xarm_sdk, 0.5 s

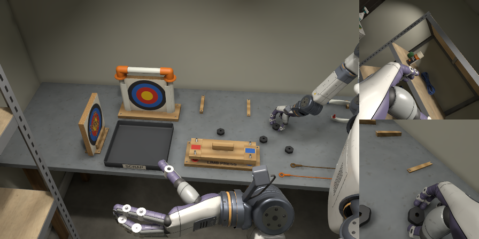R 349 -556 841, 21 20 -96, 70 -72 0, 38, tips 15 19 125, 24 72 125, 7 72 125, -10 41 66, -22 39 59. L 498 404 1553, 96 -26 9, -26 -97 0, 96, tips 15 12 123, 21 -106 124, 4 -106 125, -13 -107 122, -28 -104 102. Base. Camera 279 735 2091, 28 -66 -70, -93 -36 -4
right.set_servo_cartesian([348.8, -555.7, 841.4, -179.8, -16.8, 44.1])
right.set_gripper_position(334)
right.move_thumb(15.0, 19.5, 124.7)
right.move_index(24.0, 72.1, 125.4)
right.move_middle(6.5, 72.3, 125.0)
right.move_ring(-10.1, 40.6, 66.2)
right.move_little(-21.7, 39.4, 59.1)
left.set_servo_cartesian([498.1, 404.1, 1553.1, 2.5, -85.0, 162.6])
left.set_gripper_position(850)
left.move_thumb(15.0, 12.0, 123.1)
left.move_index(21.1, -105.6, 124.2)
left.move_middle(3.9, -106.2, 125.3)
left.move_ring(-12.6, -106.9, 121.5)
left.move_little(-28.1, -104.4, 102.2)
base.move(0.0, 0.0, 0.0)

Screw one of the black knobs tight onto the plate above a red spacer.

right.set_servo_cartesian([349.0, -556.0, 840.1, -179.9, -16.7, 44.0])
right.set_gripper_position(143)
right.move_thumb(15.6, 33.1, 122.0)
right.move_index(23.2, 64.5, 124.2)
right.move_middle(6.5, 65.3, 123.9)
right.move_ring(-10.1, 40.6, 64.2)
right.move_little(-21.4, 39.5, 58.4)
left.set_servo_cartesian([497.9, 404.1, 1552.9, 2.4, -85.0, 162.6])
base.move(-0.1, 0.0, 0.0)
